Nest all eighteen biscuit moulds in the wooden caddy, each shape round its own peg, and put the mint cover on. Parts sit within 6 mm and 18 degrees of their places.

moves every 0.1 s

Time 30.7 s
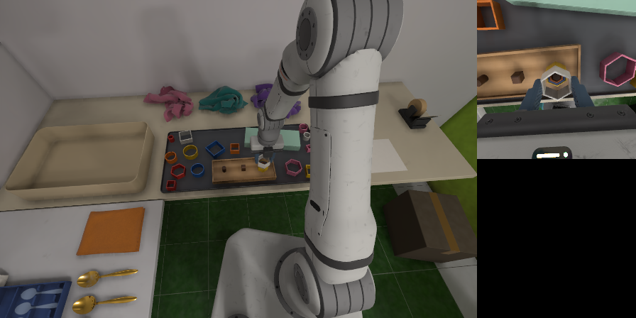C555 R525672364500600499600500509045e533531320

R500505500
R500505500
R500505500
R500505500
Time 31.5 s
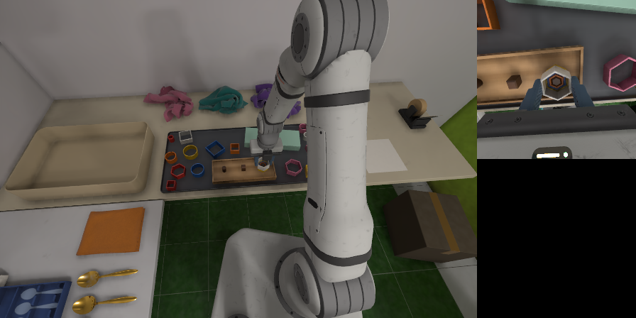C555 R525677364500600499600500509045e533533324

R500506499
R500506500
R500506500
R500505500
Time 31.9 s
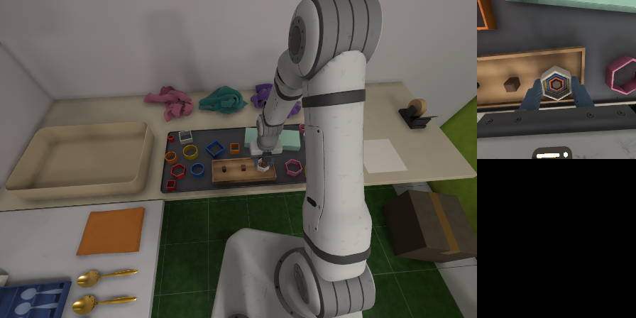C555 R525679364500600499600500509045e532535326

R500505500
R500505500
hold
hold
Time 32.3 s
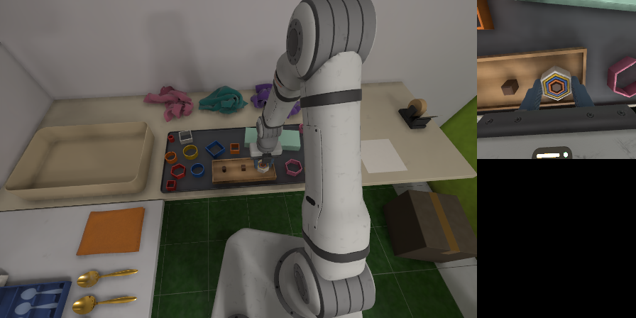C555 R525681364500600500600500509045e532536327

hold
R500500500500500500510
R500498500500500500507
R500490500
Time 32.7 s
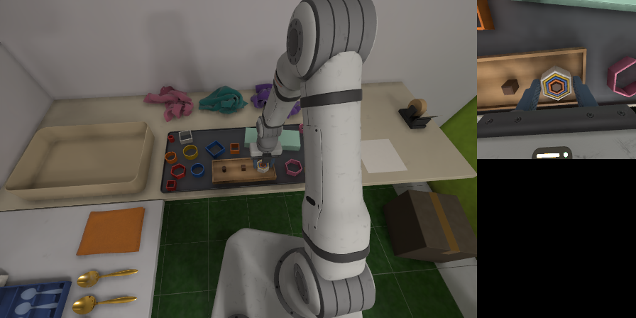C555 R525681364500600499600500509052e532536327

R500481500
R498477499
R492478499500500500511
R478482499
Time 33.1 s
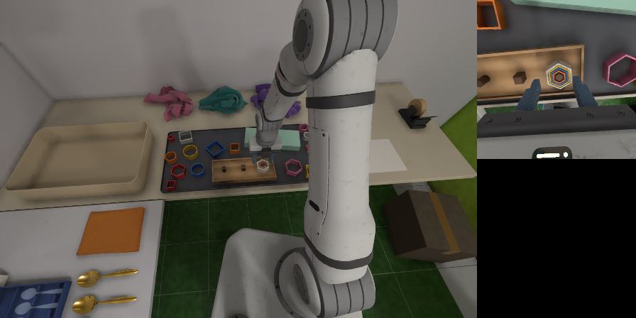C555 R523672364500600500600500509052e532531321

R463486499500501500500
R451491497
R445494497500501500500
R442496497500502501500
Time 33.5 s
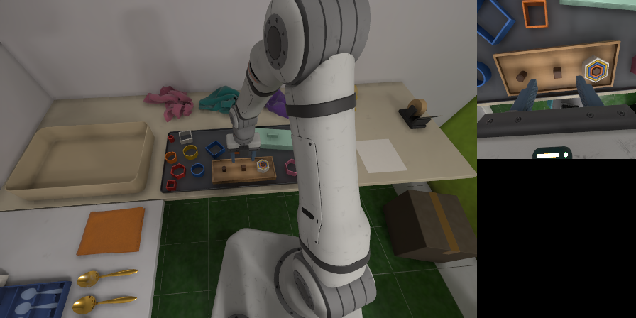C555 R502668363501600500600499507063e523530316

R442497497
R442499497500501501500
R442500497500501500500
R442501497500502500500
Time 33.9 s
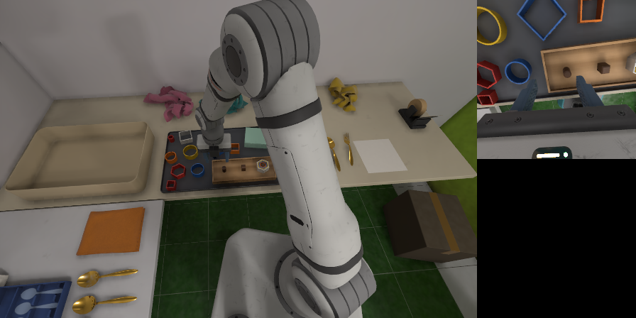C555 R481668362501600500600499505063e510533315

R442502497
R442504497500501501500
R443506497500501501500
R445509498500501501500
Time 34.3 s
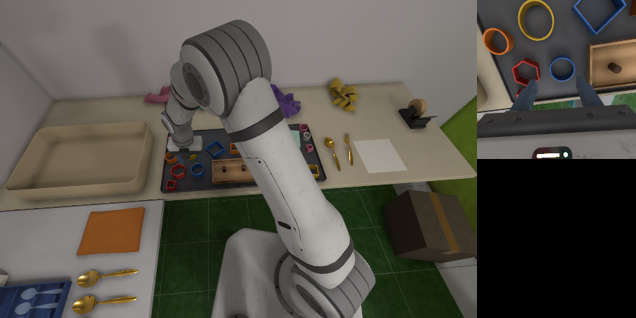C555 R453670360501600500600499503063e497540314

R451512498500501501500
R465514498
R479514499500501501500
R491508500
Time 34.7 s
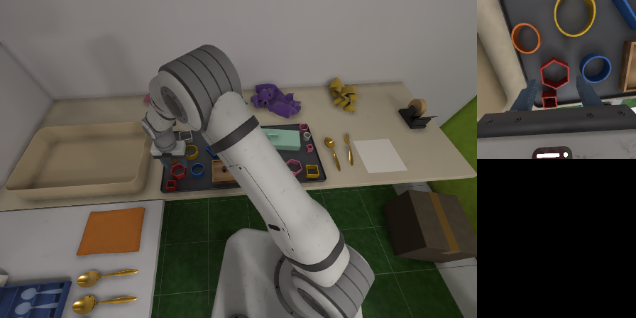C555 R440676359500600500600500502063e487548315

hold
hold
hold
R500505500
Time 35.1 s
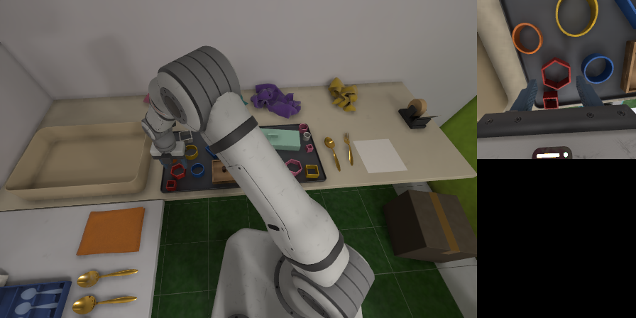C555 R440676359500600500600500502063e487549315

R500511500
R500516500
R500519500
R500517500
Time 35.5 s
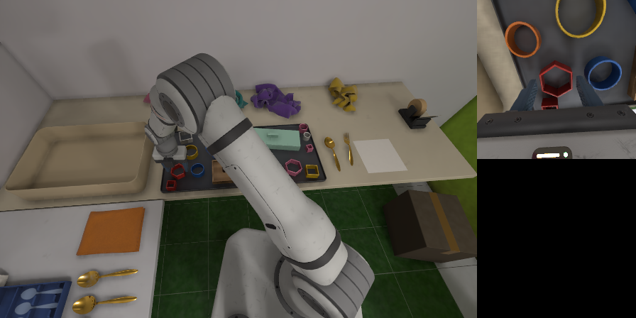C555 R440683359500600500600500502063e485552317

R500512500
R500506500
hold
hold
R500500500500500500479
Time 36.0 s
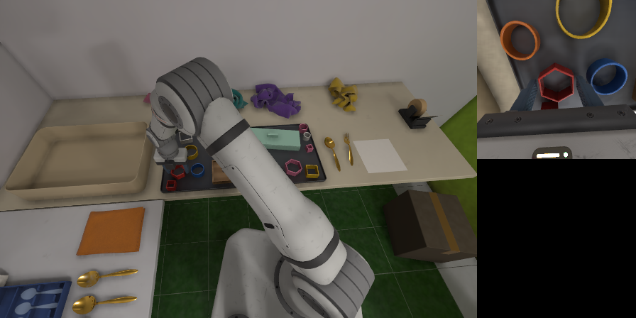C555 R440685359500600500600500502063e484554318

hold
hold
hold
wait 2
R501498500
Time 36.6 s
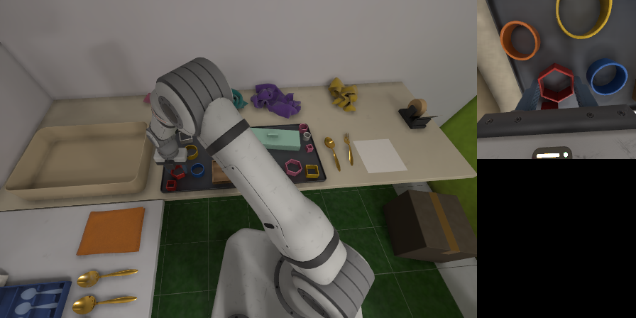C555 R440685359500600500600500502053e484554318

R501491500
R502484500
R510479500
R522479501
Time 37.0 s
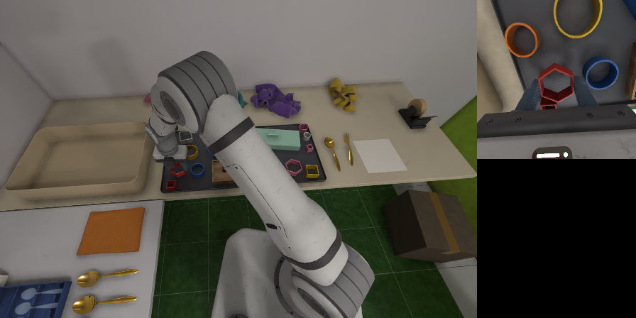C555 R441681360500600500600500502053e487550316

R536480502500499500500
R546484502
R551488502500499499500
R553491502500499499500
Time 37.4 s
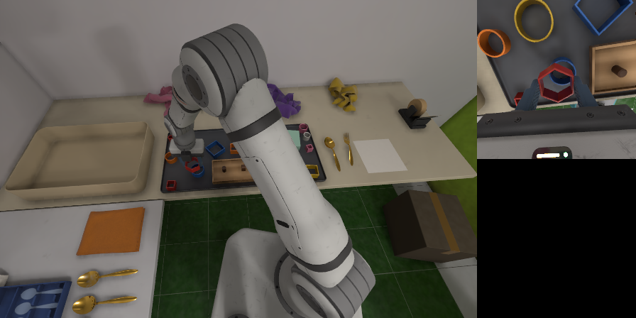C555 R459673361500600500600500503053e498541316

R553493502
R553494502500498500500
R553496502
R553497502500499499500
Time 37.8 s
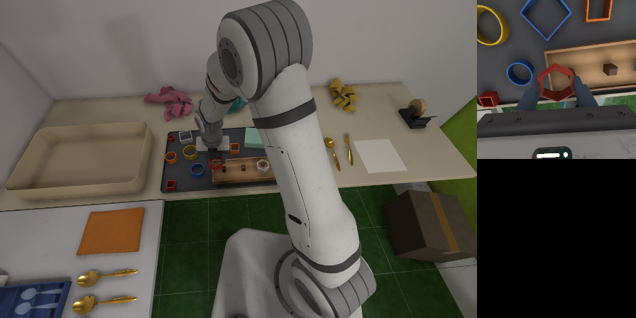C555 R482670362499600500600501505053e510534316

R553498503500499499500
R553499503500498499500
R553500503
R552501502500499499500
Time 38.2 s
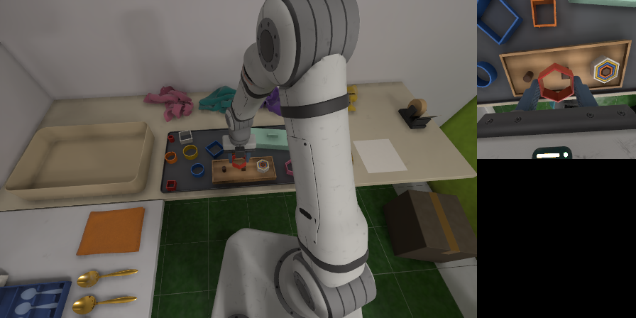C555 R501670363500600500600500507053e522531317

R549502502500499499500
R545503502
R534504502500499500500
R522505501
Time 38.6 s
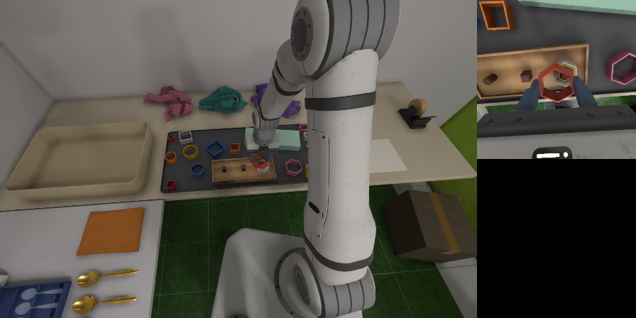C555 R521671364500600500600500508053e532530319

R510504500
R503501500
hold
hold
R500500500
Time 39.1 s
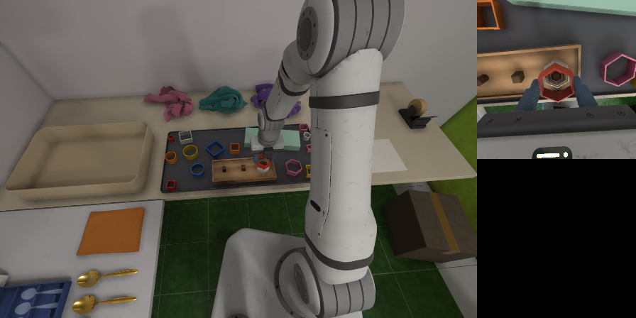C555 R525672364500600500600500509053e533530320

R500502500
R500504500
R500505500
R500505500
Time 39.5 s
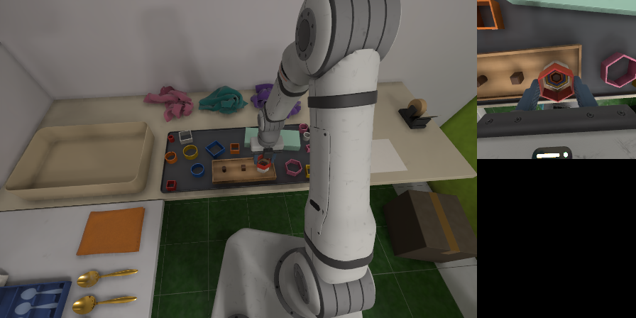C555 R525673364500600500600500509053e533531321

R500505499
R500505499
R500506500
R500506500
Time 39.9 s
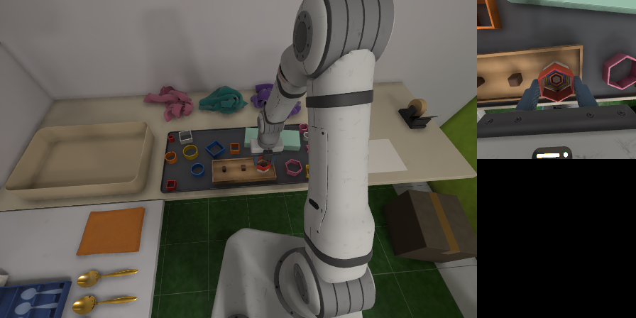C555 R525675364500600500600500509053e533532323

R500506500
R500505500
R500505500
R500506500
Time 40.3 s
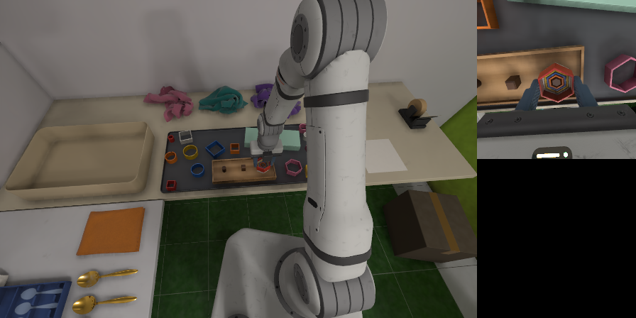C555 R525678364500600500600500509053e533534325

R500506500
R500506500
R500505500
R500505500
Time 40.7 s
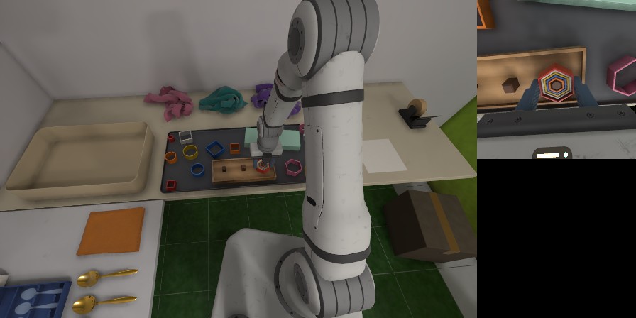C555 R525681364500600500600500509053e532536327

hold
hold
hold
R500500500500500500510
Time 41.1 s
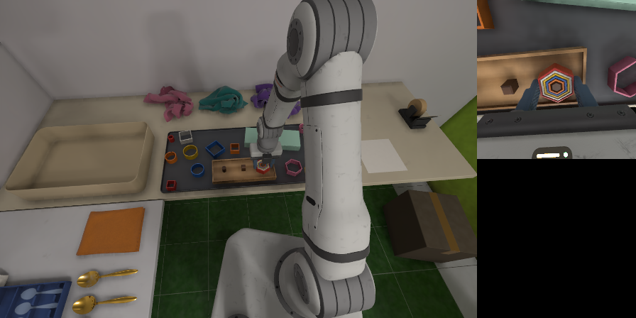C555 R525681364500600500600500509053e532536327

R500498500500500500507
R500491500
R501483500
R502476500
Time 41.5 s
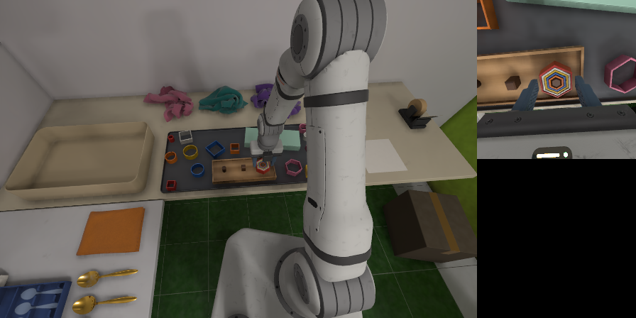C555 R526677364500600500600500509060e533534325

R506474500500500500510
R519478500500499500500
R534484500500498500500
R546492501500497500500
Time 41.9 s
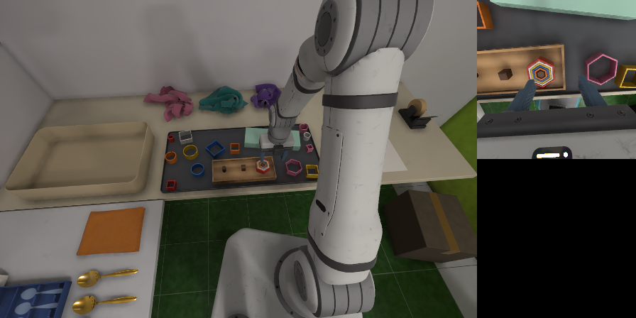C555 R535668364500600500599500511070e538528318

R551499502500497500500
R549508501500497499500
R543514501500497499500
R529517501
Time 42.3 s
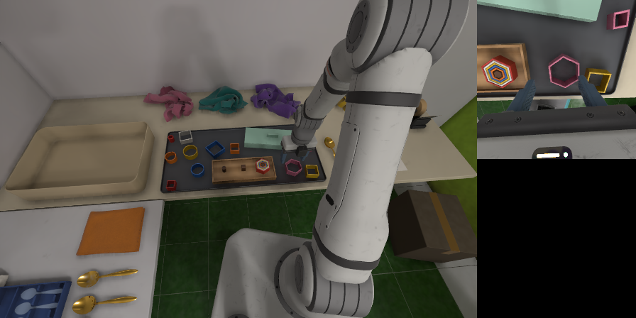C555 R555672365499600500599501515070e549530320

R515516501500499499500
R505510500
hold
R500500500500500500500
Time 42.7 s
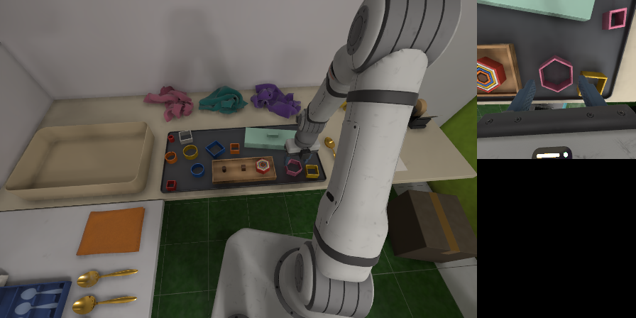C555 R557675365500600500599500516070e552532323

hold
hold
R500505500
R500510500
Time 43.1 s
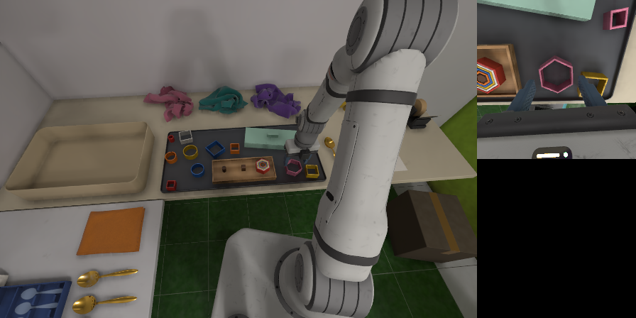C555 R557677365500600500599500516070e552533324

R500516501
R500519500
R500517500
R500512499
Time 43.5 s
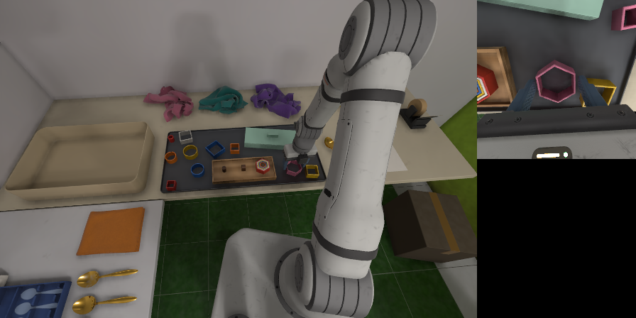C555 R557684365500600500599500516070e553538329

hold
R500502499
R500500500
R500500500500500500480
hold
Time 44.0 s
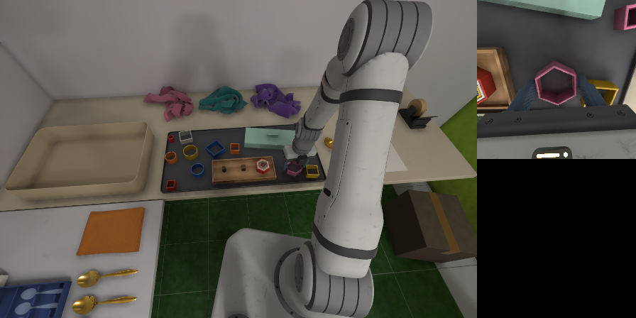C555 R557685365500600500599500516070e553539330

hold
hold
hold
hold
R499495500
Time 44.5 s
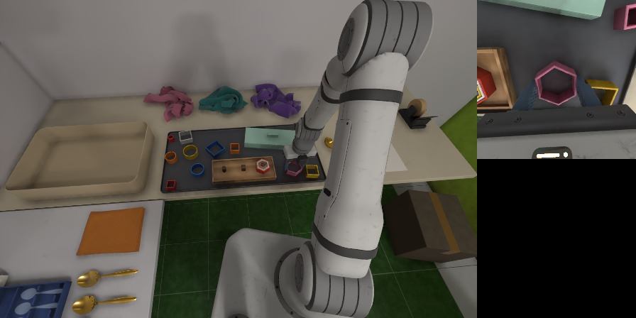C555 R557685365500600500599500516060e553539330

R498487500
R490478499
R478471499500501500500
R465471499500502500500
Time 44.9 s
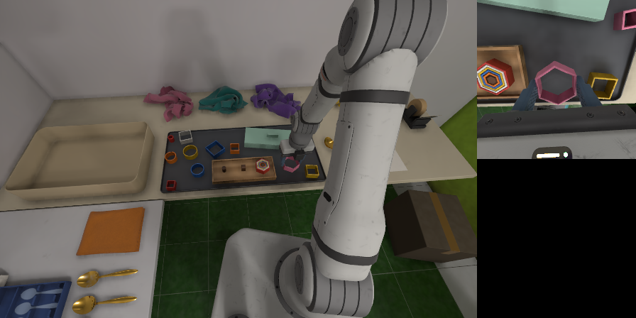C555 R552677365500600500599500515060e549533324

R456477498500503500500
R452486498500503501500
R452494499500503501500
R459500499500503501500
